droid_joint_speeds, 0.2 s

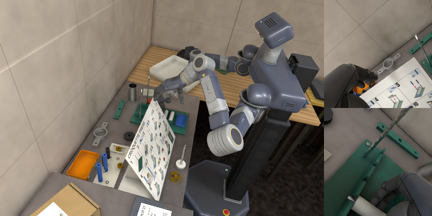R joints 15 78 -98 84 52 -73 75, 516 -2 841, -17 -1 -98, 98 2 -17, 18, tips 15 29 124, 24 63 125, 6 62 125, -10 43 56, -22 42 51. L joints 63 101 -53 112 85 -96 49, 436 229 1142, 0 0 -100, -100 0 0, 96, tips 15 12 123, 21 -106 124, 4 -106 125, -13 -107 122, -28 -104 102. Torso joints 552. Base. Camera 343 1035 1744, 12 -77 -63, -97 -23 10

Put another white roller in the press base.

[0.00, 0.00, 0.00, 0.00, 0.00, 0.00, 0.00, 0.96, -0.005, -0.035, 0.010, 0.004, 0.013, 0.003, -0.001, 0.017, 0.007, 0.000, 0.000, 0.000, 0.000, 0.000, 0.000, 0.00, 0.00, 0.00, 0.00, 0.00, 0.00, 0.00, 0.00, 0.000, 0.000, 0.000, 0.000, 0.000, 0.000, 0.000, 0.000, 0.000, 0.000, 0.000, 0.000, 0.000, 0.000, 0.000, 0.000, 0.000, 0.000, 0.00]
